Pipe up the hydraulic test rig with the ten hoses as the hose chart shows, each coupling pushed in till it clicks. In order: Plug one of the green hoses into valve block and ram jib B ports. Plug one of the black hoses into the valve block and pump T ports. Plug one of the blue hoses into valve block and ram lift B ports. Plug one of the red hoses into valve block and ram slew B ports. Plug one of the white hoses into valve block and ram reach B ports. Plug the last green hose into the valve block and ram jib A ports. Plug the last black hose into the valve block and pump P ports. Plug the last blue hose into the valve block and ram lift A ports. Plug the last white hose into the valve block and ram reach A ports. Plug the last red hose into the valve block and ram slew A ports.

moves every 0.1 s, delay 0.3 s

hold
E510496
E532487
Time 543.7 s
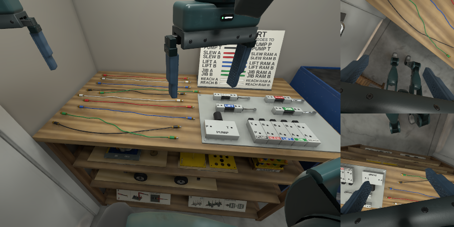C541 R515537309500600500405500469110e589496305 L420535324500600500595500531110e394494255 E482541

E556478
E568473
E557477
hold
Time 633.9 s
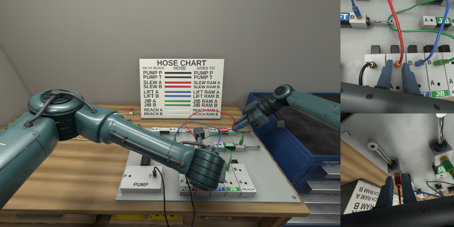C534 R568603376442580515475500403021e607550294 L524604325515581557597500475023e445542311 E500534

R513480496e507488496 L496478486
R517468495e509483493 L495466482
R517462495500500500528e508483494 L493458482500500501528
R512461496500499497500 L485460491497502504500
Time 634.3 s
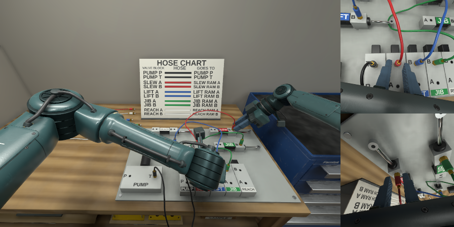C534 R570601376442580515475500403022e608547293 L523600323515581557597500475023e444539311 E500534

R504463497501497493500 L475465502494505507500
R495471497501496489500 L467474510492508510500
R490479497501495486500 L464482514491509512500
R487485498502494485500 L463486516490509513500
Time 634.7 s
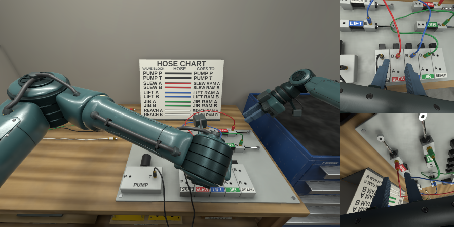C534 R576587374444581515476501403034e610542291 L519586317514582556596502473037e441532310 E500534

R487487499502494485500e491481504 L462488517490509512500
R487488498502494485500 L462488517491509512500
R486488498502495485500 L462489516491509512500e479491491
R486489498501495485500 L462489517491509513500
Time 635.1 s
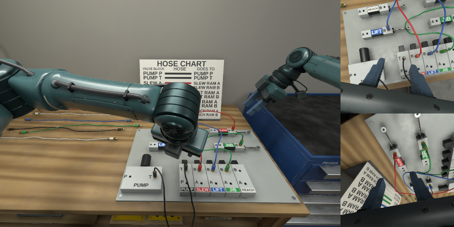C534 R572576372462591513485508401050e608532292 L502576323505591541590514458051e423526307 E500534

R487490499501494485500 L462490518491509513500
R486490499502494485500 L462490518491509513500
R486490498502495485500 L462490517491509512500
R486489498502495485500 L462490517491510512500e493491494
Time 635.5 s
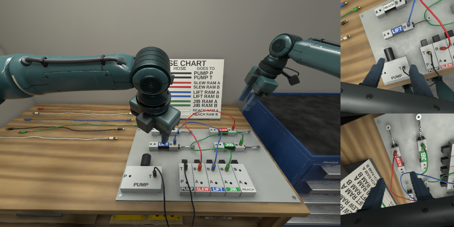C534 R566571372483598514496513401050e602525295 L485571331492595529580523444051e415523303 E500534

R487490499501495486500 L463491517491509512500e496484493
R489493500501495489500 L471492514493507510500e500481493
R492495500501497492500 L479494511495505508500e502483494
R497498499500498495500 L489497506e502491497
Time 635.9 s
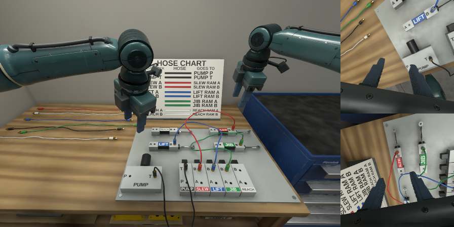C534 R560566371504599517507516402050e595519298 L469566338478596517566527430051e411519300 E500534

L497499502499501501500
R500500500500500500500
hold
hold
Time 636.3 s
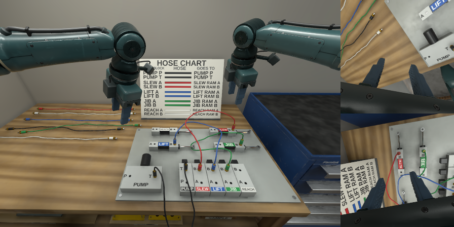C534 R558564371514597518513516402050e592517299 L461564342470595512559528424051e411514299 E500534

B500502500
B500505500
B500508500
B500511500
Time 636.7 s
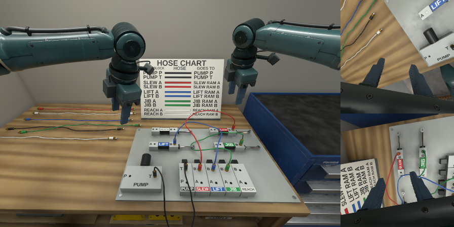C534 R558564371514597518513516402050e592517299 L461564342470595512558528424051e411514299 E500534

B500514500
B500517500
B500520500
B499523500
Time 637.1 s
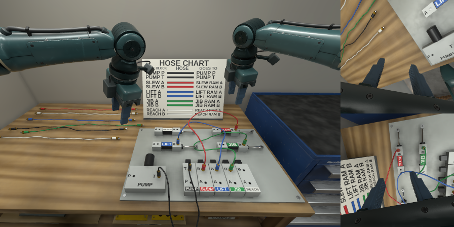C534 R558564371514597518513516402050e592517299 L461564342470595512558528424051e411514299 E500534

B499526500
B500528500
B500530500
L500500500 B500532500
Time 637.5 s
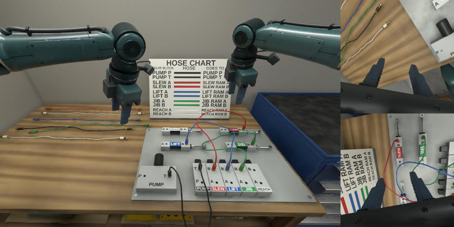C534 R558564371514597518513516402050e594517299 L461564342470595512558528424051e413514299 E500534

B499534500
R499499500 B499535500
B499536500
B500537500
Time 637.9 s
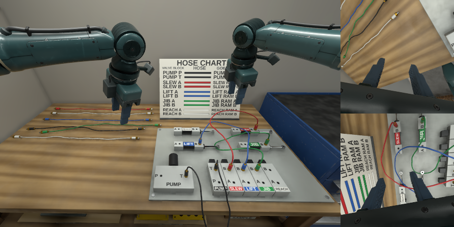C534 R558564371514597518513516402050e592517299 L461564342470595512558528424051e411514299 E500534

B500538500
B500539500
B499539500
B499539500
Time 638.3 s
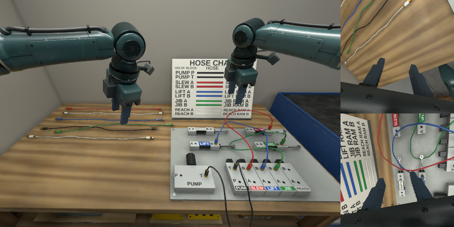C534 R558564371514597518513516402050e592517299 L461564342470595512558528424051e411514299 E500534

B500538500
B500537500
B499537500
B499536500
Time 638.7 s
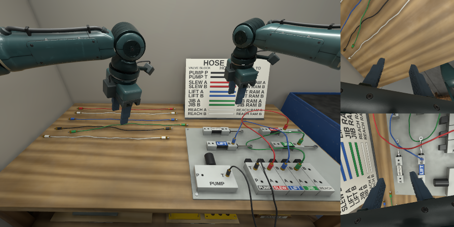C534 R558564371514597518513516402050e592517299 L461564342470595512558528424051e412514299 E500534

B500534500
B500532500
B500530500
B499529500
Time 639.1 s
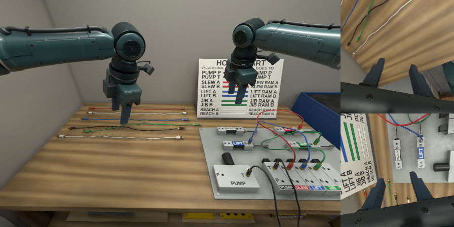C534 R558564371514597518513516402050e592517299 L461564342470595512559528424051e412514299 E500534

B499526500
B500524500
B500521500
B500518500
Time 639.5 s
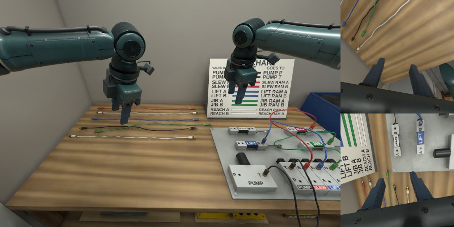C534 R558564371514597518513516402050e594517299 L461564342470595512558528424051e413514299 E500534

B500515500
B500512500
B500509500
B500505500
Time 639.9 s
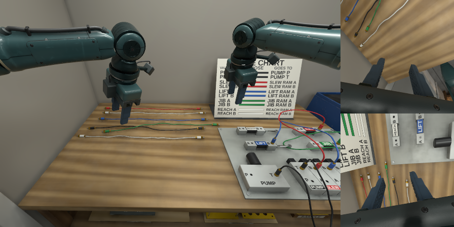C534 R558564371514597518513516402050e592517299 L461564342470595512558528424051e412514299 E500534

hold
hold
R497504500500499497500 L492504504498502503500
R493508500501497493500 L481508509495505506500e501498500
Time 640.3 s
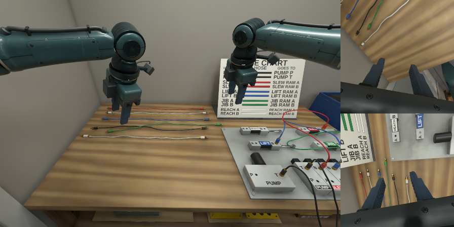C534 R558564371514597518513516402050e592517299 L461564342470595512559528424051e412514299 E500534

R490511500501496489500 L472512514493507509500e502496499
R489514499502495487500 L468513517492508511500e503500501
R488515499502495486500 L466514518492509511500
R488516500501495486500 L465515519492509512500
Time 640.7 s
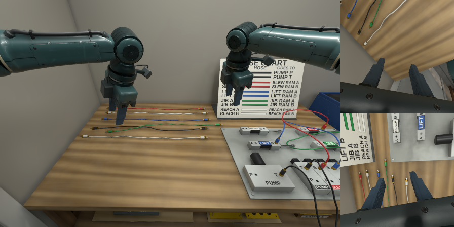C534 R556566371520596519517516403050e591517300 L455567344465593509553527420051e412514299 E500534

R488516500501495486500 L464515519492509512500
R488517500502495486500 L466516518491509512500
R487516499502495486500 L466517518492509512500
R487517499502495486500 L466517519492509512500e507509506
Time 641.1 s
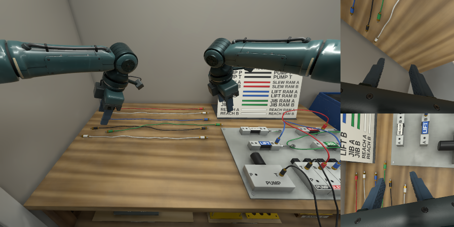C534 R551573370538589524527514405050e583518303 L440573352450587503537524410051e413516300 E500534

R487519500501495487500 L466518519492509511500
R487520500501495487500 L466519519492509512500
R487522500502495486500 L466522519492509512500
R487525500502495486500 L467525519492509511500
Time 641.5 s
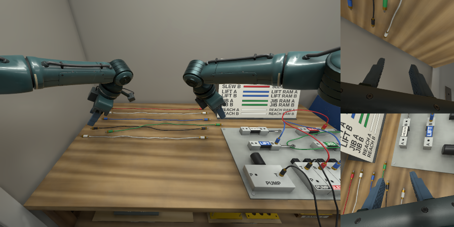C534 R545582370556577531538509408050e570521308 L423582361434575499519516403051e415523303 E500534

R488530499501495487500e470519506 L469529519492509511500
R489533499501496488500e470521504 L472532517493508510500
R492529500501497492500 L481530511496506507500
R496522500501498497500 L491523506498503504500e503522501
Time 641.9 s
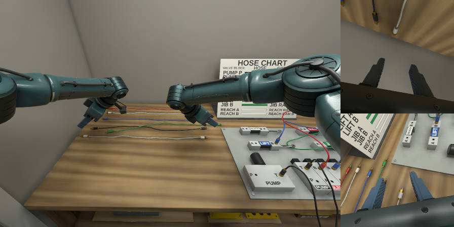C534 R540591370567565536545503411050e561526310 L410591369424564499506506400051e418529306 E500534

R499511500 L498513502e501514500
R500504499500500500500
hold
hold
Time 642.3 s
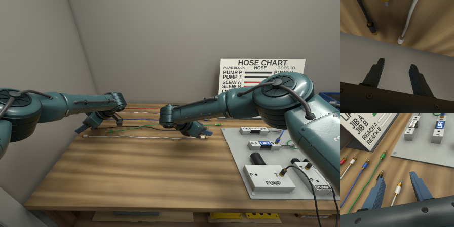C534 R537602370571557540549500413050e552534311 L403602373418557501499499400051e422540308 E500534

R499509504500500500478 L500509502501501499474
R498517506 L499518502
R497521505 L499523502500500500500e504520500
R498521503500500500500 L500522501
R500517501 L500518500
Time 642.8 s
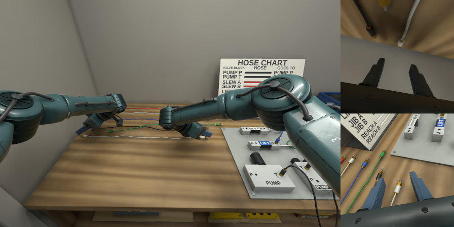C534 R537605371572557540549500413045e550538312 L403605373418558502498501400045e422544308 E500534

R500513500e502516500 L500512500
L501506500
hold
R500502500 L500501500
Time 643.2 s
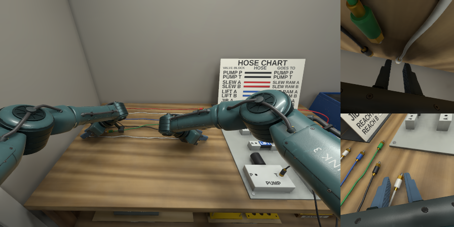C534 R536613372572557540548500412028e549545311 L403614374418557502498500400025e425551308 E500534

hold
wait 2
R501501500499500500472
hold
hold
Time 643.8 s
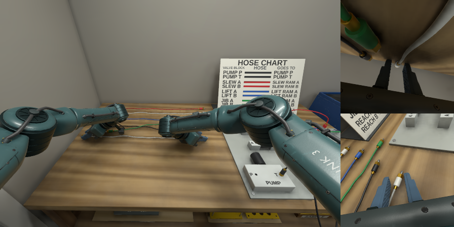C534 R536613373572557540548500413028e549546312 L403614374418557502498501400024e425551309 E500534

hold
hold
hold
R500500500
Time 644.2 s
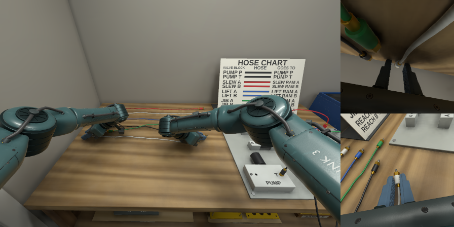C534 R536613372572557540549500413011e549545312 L403614374418557502498500400024e425551309 E500534

R496497500
R492495500
R494495500
hold
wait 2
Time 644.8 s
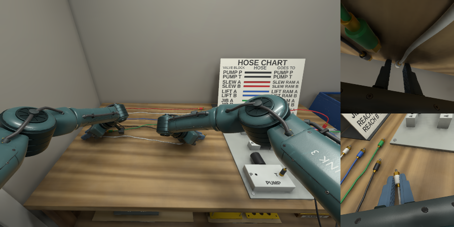C534 R534612372572557539548499413011e548545311 L403614374418557502498500400024e425551309 E500534

L504501500
L508501500500500500476
L508501500
hold
hold
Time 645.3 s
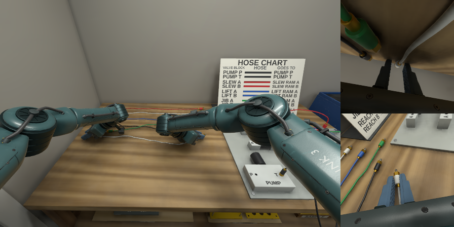C534 R534612372572557539548499413011e548545311 L404614373418557502498500400024e426551309 E500534

R499498500 L501499500500500499500
R497487500500501502500 L505489500500500498500
R495474499501502504500 L511476500501499497500
R498463497501505509500 L519466498502498493500
